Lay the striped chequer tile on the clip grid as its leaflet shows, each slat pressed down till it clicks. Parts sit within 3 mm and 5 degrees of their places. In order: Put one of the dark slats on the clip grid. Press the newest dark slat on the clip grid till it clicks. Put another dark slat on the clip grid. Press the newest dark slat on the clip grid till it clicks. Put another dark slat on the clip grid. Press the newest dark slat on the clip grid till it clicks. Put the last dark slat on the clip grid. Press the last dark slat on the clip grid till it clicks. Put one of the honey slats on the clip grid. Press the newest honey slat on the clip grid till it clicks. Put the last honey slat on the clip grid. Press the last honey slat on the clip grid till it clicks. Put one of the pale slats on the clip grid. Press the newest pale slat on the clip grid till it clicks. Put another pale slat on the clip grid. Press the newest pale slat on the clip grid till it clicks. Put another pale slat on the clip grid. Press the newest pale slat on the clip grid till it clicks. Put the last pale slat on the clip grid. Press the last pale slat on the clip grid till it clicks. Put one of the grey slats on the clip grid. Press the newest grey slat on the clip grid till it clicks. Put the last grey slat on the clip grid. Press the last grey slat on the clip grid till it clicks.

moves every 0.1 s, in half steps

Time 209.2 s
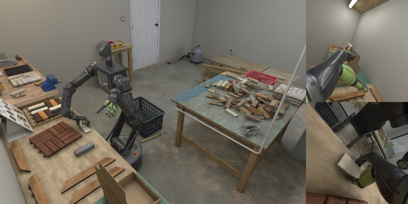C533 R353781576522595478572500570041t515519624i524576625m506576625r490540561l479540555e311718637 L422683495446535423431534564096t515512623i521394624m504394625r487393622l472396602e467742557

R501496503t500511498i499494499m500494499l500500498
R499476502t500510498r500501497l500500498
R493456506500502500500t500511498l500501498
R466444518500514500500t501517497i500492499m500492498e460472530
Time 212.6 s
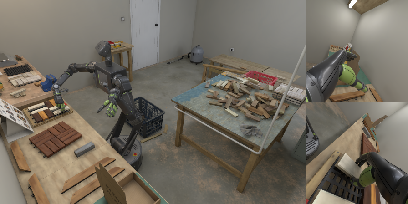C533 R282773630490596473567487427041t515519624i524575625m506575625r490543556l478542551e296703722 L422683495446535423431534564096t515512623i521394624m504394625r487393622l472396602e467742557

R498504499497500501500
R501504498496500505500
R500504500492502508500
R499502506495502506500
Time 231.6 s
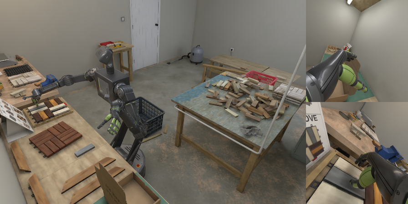C533 R214768646488599513432483571055t515512625i524582625m507582625r490540566l479539559e301710663 L433683456446535423431534564096t515512623i521394624m504394625r487393622l472396602e478742518

R502496501
hold
Re502508496
Re506520496
Re508528492
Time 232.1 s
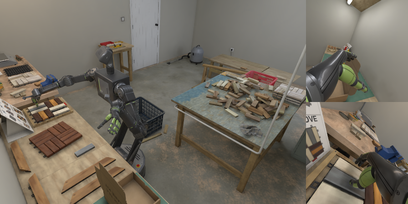C533 R214768646488599512432483572055t515512625i524582625m507582625r490540566l479539560e302712663 L433683456446535423431534564096t515512623i521394624m504394625r487393622l472396602e478742518

R503498499e509528491
Re509528489
Re510528487
Re511528485
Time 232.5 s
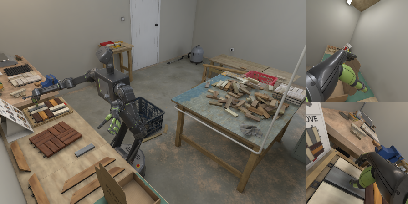C533 R214768646489599512432483572055t515512625i524582625m507582625r490540566l479539560e304718661 L433683456446535423431534564096t515512623i521394624m504394625r487393622l472396602e478742518

Re509526484
Re510526483
R502496501e510526478
Re511524476
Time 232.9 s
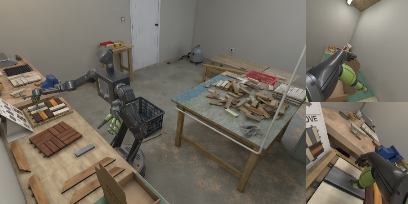C533 R214768646489599512432483572055t515512625i524582625m507582625r490540566l479539560e306723657 L433683456446535423431534564096t515512623i521394624m504394625r487393622l472396602e478742518

Re511524476
Re510522474
Re510522472
R497496501e507512470
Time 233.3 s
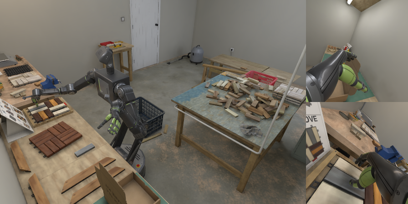C533 R214768646489599512432483572055t515512625i524582625m507582625r490540566l479539560e308728652 L433683455446535423431534564096t515512623i521394624m504394625r487393622l472396602e478742518

R486494502e494492473
R472490505502500501500
R459494508
R453498508
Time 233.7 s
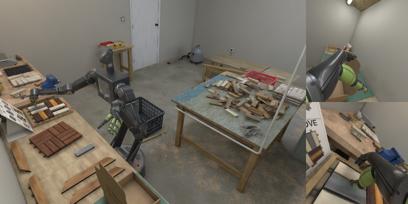C533 R208768647489599513432483571055t515512625i524582625m507582625r490540566l479539560e305722646 L433683455446535423431534564096t515512623i521394624m504394625r487393622l472396602e478742518

R464506506
R482512505
R497512501499500502500e485452469
R504504495e499492488
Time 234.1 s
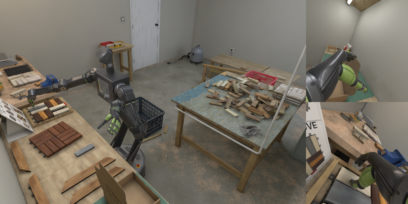C533 R203770648489598513432483571055t515512625i524582625m507582625r490540566l479539560e299708637 L433683455446535423431534564096t515512623i521394624m504394625r487393622l472396602e478742518

R509500491e505528502
R510498491e509538510
R510498491
R511496494
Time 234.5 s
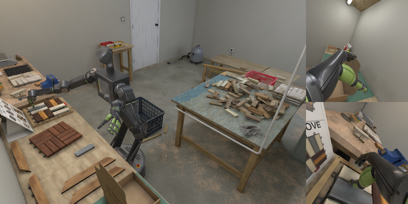C533 R204770646488598513432482571055t515512625i524582625m507582625r490540566l479539560e301714639 L433683456446535423431534564096t515512623i521394624m504394625r487393622l472396602e478742518

R511496494
R510498493
R512492497
R523480503
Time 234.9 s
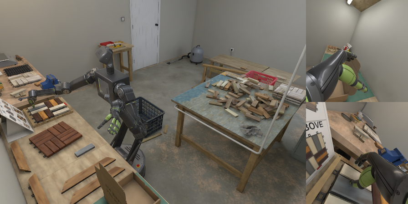C533 R206770644488598513432483571055t515512625i524582625m507582625r490540566l479539560e303719640 L433683455446535423431534564096t515512623i521394624m504394625r487393622l472396602e478742518

R535480509
R543492511
R537500510
hold
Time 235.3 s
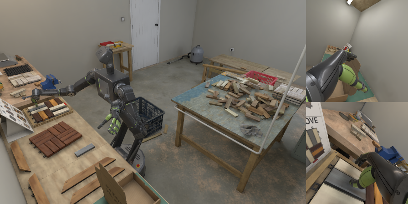C533 R214768646488598513432482571055t515512625i524582625m507582625r490540566l479539560e309730648 L433683456446535423431534564096t515512623i521394624m504394625r487393622l472396602e478742518

hold
hold
R502498501
R496496509
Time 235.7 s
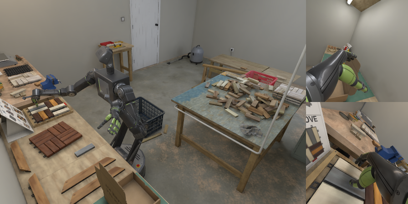C533 R214768646488598513432483571055t515512625i524582625m507582625r490540566l479539560e309730649 L433683455446535423431534564096t515512623i521394624m504394625r487393622l472396602e478742518

R482494525
R475500532
R475512531
R486514518
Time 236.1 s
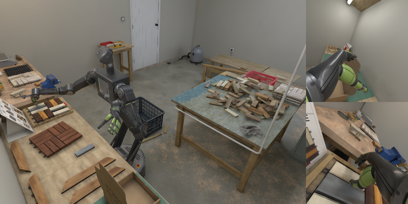C533 R209770652489599513432483571055t515512625i524582625m507582625r490540566l479539560e306725648 L433683456446535423431534564096t515512623i521394624m504394625r487393622l472396602e478742518

R499506502
R510500493
R512498492
R510496493
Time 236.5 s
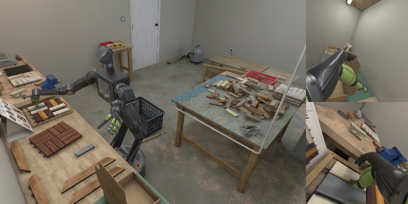C533 R210771651488598513432483571055t515512625i524582625m507582625r490540566l479539560e307726648 L433683455446535423431534564096t515512623i521394624m504394625r487393622l472396602e478742518

R510496493
R510498493
R508498492
R508492492
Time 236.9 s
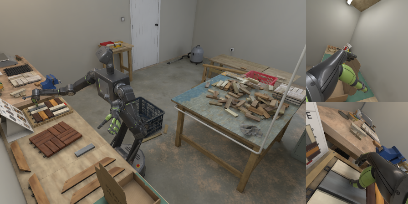C533 R211771650488598513432483571055t515512624i524582625m507582625r490540566l479539560e308728648 L433683456446535423431534564096t515512623i521394624m504394625r487393622l472396602e478742518

R510482493t500499500
R513480490
R517492486
R515502485
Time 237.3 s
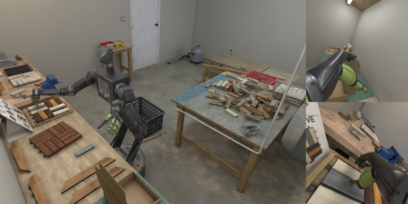C533 R213768647488598513432483571055t515512624i524582625m507582625r490540566l479539560e309729649 L433683455446535423431534564096t515512623i521394624m504394625r487393622l472396602e478742518

R510502493
hold
hold
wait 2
R502498501
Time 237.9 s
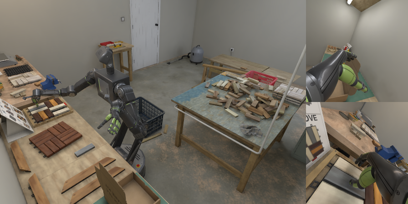C533 R214769646488599513432483572055t515512624i524582625m507582625r490540566l479539560e310730649 L433683455446535423431534564096t515512623i521394624m504394625r487393622l472396602e478742518

R500510500
R499522502
R499522502
R503518503
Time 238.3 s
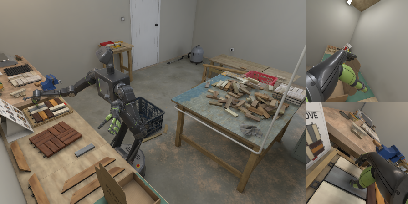C533 R214771646488599512432483571056t515511624i524582625m507582625r490540566l479539560e309730648 L433683455446535423431534564096t515512623i521394624m504394625r487393622l472396602e478742518

R503524503
R501530503
R501532503
R501534503
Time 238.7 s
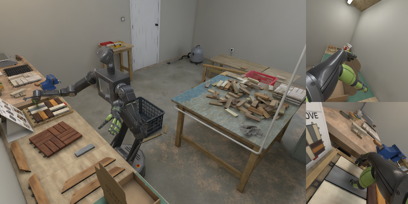C533 R214771646488599511432484572054t514513624i524582625m507582625r490540566l479539560e309730648 L434683455446535423431533564096t515512623i521394624m504394625r487393622l472396602e478742518

R500538504
hold
R502538505t502498501
hold
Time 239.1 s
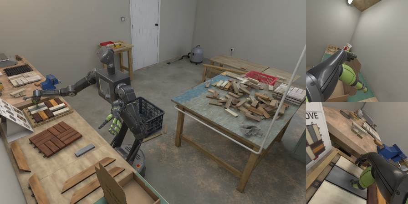C533 R214771646488599510432484572054t514513624i524582625m507582625r490540566l479539560e309729647 L434683455446535423431533564096t515512623i521394624m504394625r487393622l472396602e478741518

Rt503498501
hold
R504532502t503495501i500502500m500503500
R506496496504500500500
R514458484499496502500t502494501
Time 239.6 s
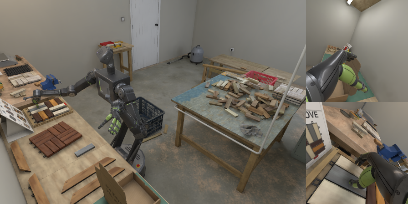C533 R215770645489599510431485571059t517509625i524584625m507584625r490540566l479539560e309730648 L433683456446535423431534564096t515512623i521394624m504394625r487393622l472396602e478742518

R533444451498486505500
R560456424497476507500t499500500
R578480403497466507500
R581494396496458509500t499502500
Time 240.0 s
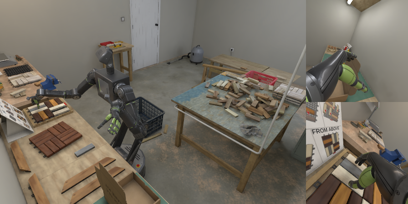C533 R227763628482598504419483557061t516508625i524584625m507585625r490540566l479539560e317739651 L433683455446535423431534564096t515512623i521394624m504394625r487393622l472396602e478742518

R581502396494452508500e551548523
R580504398494448508500t499501500e549540528
R582504399495442511500e547534527
R585502398497440512500e542528528
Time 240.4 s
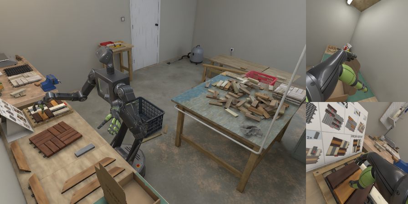C533 R242764609476597494406479527060t515509625i524584625m507585625r490540566l479539560e328749656 L433683455446535423431534564096t515512623i521394624m504394625r487393622l472396602e478742518

R587502398501438513500e535518531
R588504401502434514500
R589504404503432512500
R589502404506432511500
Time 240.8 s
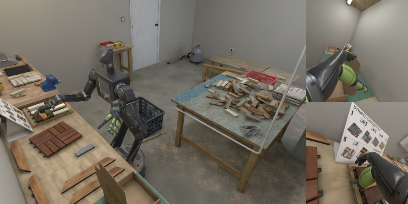C533 R263765584472594482408468476060t515509625i524584625m507585625r490540566l479539560e334751662 L433683455446535423431534564096t515512623i521394624m504394625r487393622l472396602e478742518

R591502405510430513500
R592502407512430512500
R594502411515430511500e467478501
R596502411517428510500
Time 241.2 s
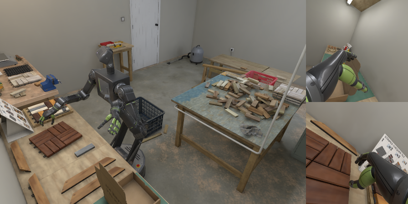C533 R283766564474594478436467431060t515509625i524584625m507585625r490540566l479539560e331749663 L433683455446535423431534564096t515512623i521394624m504394625r487393622l472396602e478742518

R595502413519430506500
R597500414520430504500
R599500415521430503500
R600500418520432500500
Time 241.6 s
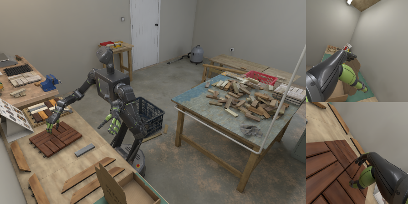C533 R304766545482597482480478404060t515509625i524584625m507585625r490540566l479539560e322744653 L433683455446535423431534564096t515512623i521394624m504394625r487393622l472396602e478742518

R604500419521434498500
R606500420521436498500
R605498422519438497500
R604500424516442494500
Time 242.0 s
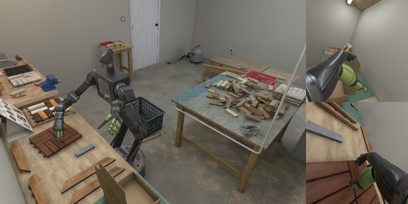C533 R327767528490599490526493404060t515509625i524584625m507585625r490540566l479539560e318739632 L433683455446535423431534564096t515512623i521394624m504394625r487393622l472396602e478742518

R606500424514446493500
R607500427514448493500
R608500430511454494500
R607502432510460493500
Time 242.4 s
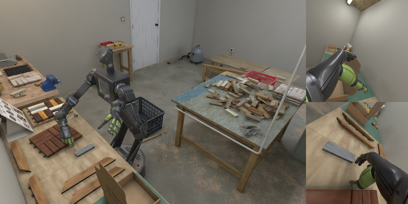C533 R351768512497600498559500419060t515509625i524584625m507585625r490540566l479539560e324733608 L433683455446535423431534564096t515512623i521394624m504394625r487393622l472396602e478742518

R597510440507466494500e556468409
R578518452504476495500e541462428
R548526471501488498500e521470459
R517526490e507486484
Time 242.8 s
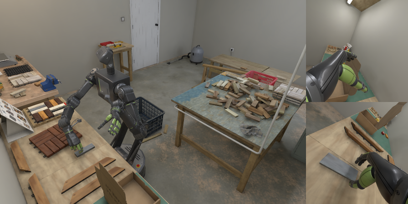C533 R365773503499600501571501429060t515509625i524584625m507585625r490540566l479539560e333726592 L433683455446535423431534564096t515512623i521394624m504394625r487393622l472396602e478742518

R502516501e500494496
hold
hold
hold
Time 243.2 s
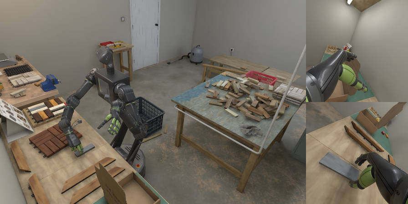C533 R365774503500600500570501429060t515509625i524584625m507585625r490540566l479539560e333725592 L433683455446535423431534564096t515512623i521394624m504394625r487393622l472396602e478741518

hold
hold
R498498505
hold
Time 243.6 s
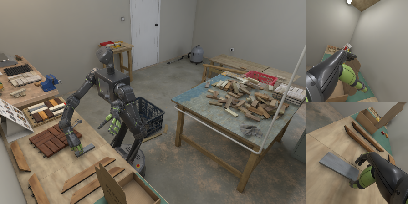C533 R365774503500600500570501429060t515509625i524584625m507585625r490540566l479539560e333725592 L433683455446535423431534564096t515512623i521394624m504394625r487393622l472396602e478742518

hold
hold
R511504514e493500506
R525510527t500499500e485502513
R534516532498498499500t500505500i500497500m500497500r500500499l500500499e487510518
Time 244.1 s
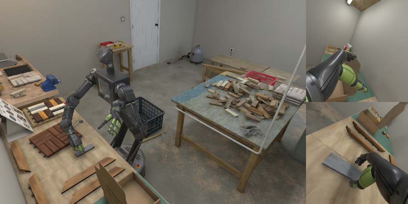C533 R368776506499600500570501429060t515509625i524584625m507585625r490540566l479539560e331725594 L433683455446535423431534564096t515512623i521394624m504394625r487393622l472396602e478742518

R533520534t500504500i500496500m500496500r500501500l500499500
R524522526
R513518515t500510499i499494500m500495499r500500499l501500499
R506510507t500499500i500499500m500499500r500499500l501500500
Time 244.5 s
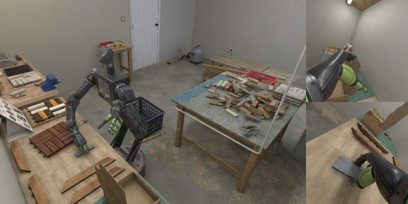C533 R373780510500600500571500430050t515515625i524579625m506580625r490541566l479539559e330729598 L433683455446535423431534564096t515512623i521394624m504394625r487393622l472396602e478742518

Rt500499500i500501500
Rt500496500r500500501
Rt500505500i500495500m500495500
Rt500505500i500495500m500495500
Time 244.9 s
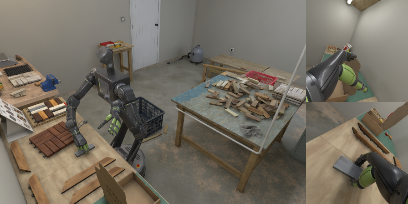C533 R373781511500600500571500430049t515514625i524579625m506579625r490540566l479539560e330729598 L433683455446535423431534564096t515512623i521394624m504394625r487393622l472396602e478742518

Rt500505500i500495500m500495500
Rt500507499
Rt502524495i499489498m499489497r500500498l500501498
Rt504539487i498481495m499482494r500500497l500500497
Rt504539486i498480495m499481493r500500497l501500497
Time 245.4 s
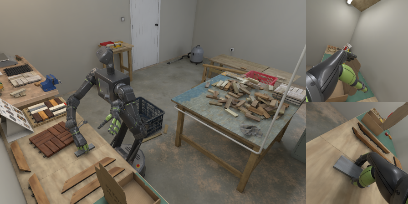C533 R373781511500600500571500430041t515519624i524575625m506575625r490540564l479539557e330729598 L433683455446535423431534564096t515512623i521394624m504394625r487393622l472396602e478742518

Rt503537488i498480495r500500497l501500497
Rt503533490i498481496m500483495r500500497
Rt502529492i499484497m500485496r500500497l500500498
Rt501524494i499487498m500488497r500500497l500500498
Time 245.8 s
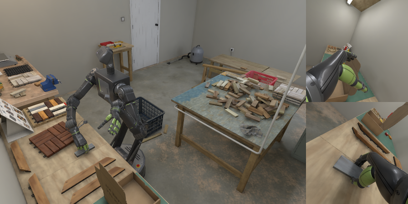C533 R373781511500600500571500430041t515519625i524575625m506575625r490540561l479539555e330729598 L433683455446535423431534564096t515512623i521394624m504394625r487393622l472396602e478742518

R501494503t501517497i499491499m500491498l500501498
R499474502t500514497i499492498m500493498r500501497l500501498
R497446503t500512498i499493499m500494498l500501498
R486418511497500503500t501511498
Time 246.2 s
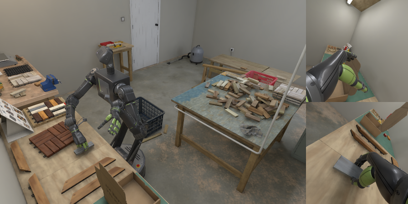C533 R372774511500600499571500430042t515518624i524575625m507575625r490541557l479540552e329727597 L433683455446535423431534564096t515512623i521394624m504394625r487393622l472396602e478742518

R469404521491500505500t501517497i499491499m499492498r500501499l500501499
R434426541488502508500t502523495i499488498m499489497
R405456556487502510500t502525494i499487497m499488497r499502499
R389480567486500511500
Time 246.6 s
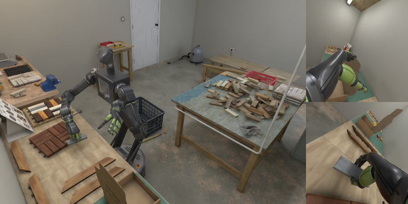C533 R356760519493599490570498429041t515518624i523574625m506575625r490542556l478541551e317723608 L433683455446535423431534564096t515512623i521394624m504394625r487393622l472396602e478742518

R388492570486500511500t502524495i499488498m500489497e444492597
R391500574486500511500e452492603
R392500575484500511500e461492607
R396500581487500510500t502522495i499489498m500490497
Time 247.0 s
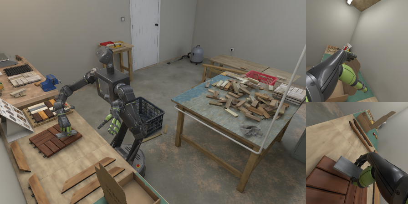C533 R335760532486597480571496429041t515518625i524575626m506575625r490543556l478541551e306721630 L433683455446535423431534564096t515512623i521394624m504394625r487393622l472396602e478742518

R398498586489500510500
R405500591492500508500t502520496i499490498m500491498
R408498595494500504500t501520496
R414498600
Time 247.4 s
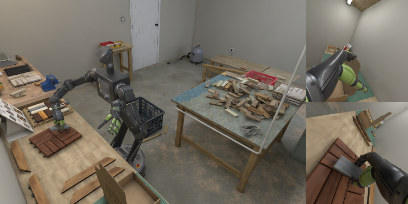C533 R311760554481594473571494430042t515518625i524575626m507575625r490543556l478541551e303718654 L433683455446535423431534564096t515512623i521394624m504394625r487393622l472396602e478742518

R421498605t501519496
R426498607503502497500
R431498611506502496500
R436498614510500493500
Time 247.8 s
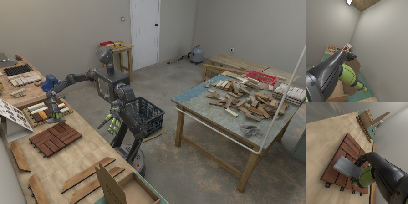C533 R295760577482595475570495429042t515518625i524575626m507575625r490543556l478541551e305712674 L433683455446535423431534564096t515512623i521394624m504394625r487393622l472396602e478742518

R442496616513500490500
R448496617516500489500e512458551
R452498619516500489500
R454498622516500488500
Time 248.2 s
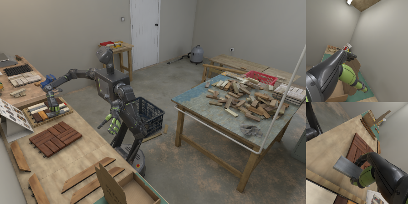C533 R284760603490598485570496428042t515518624i524575626m507575625r490543556l478541551e308703686 L433683455446535423431534564096t515512623i521394624m504394625r487393622l472396602e478742518

R458498624518502488500
R461498623517502490500
R464502620516500489500
R470516607513500490500
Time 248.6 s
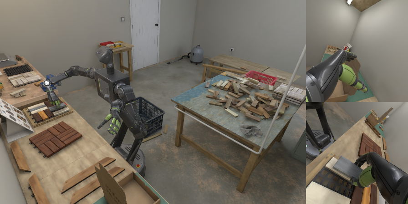C533 R275761630498600496569499428042t515518624i524575626m507575625r490543556l478541551e312697693 L433683456446535423431534564096t515512623i521394624m504394625r487393622l472396602e478742518

R477530586510500493500
R489538550
R496534518
R502520501
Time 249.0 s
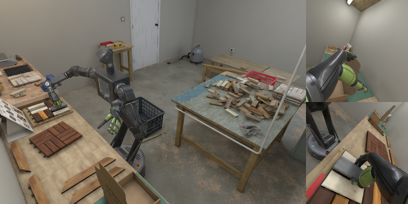C533 R273769639501600499569499428042t515518624i524575626m507575625r490543556l478541551e312698694 L433683456446535423431534564096t515512623i521394624m504394625r487393622l472396602e478742518

R503504499502500501500
R503498499
hold
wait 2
R503496497
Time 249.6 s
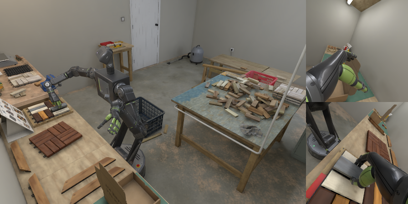C533 R273769639500600500569500428042t515518624i524575626m507575625r490543556l478541551e312699693 L433683456446535423431534564096t515512623i521394624m504394625r487393622l472396602e478742518

hold
hold
hold
R501500498
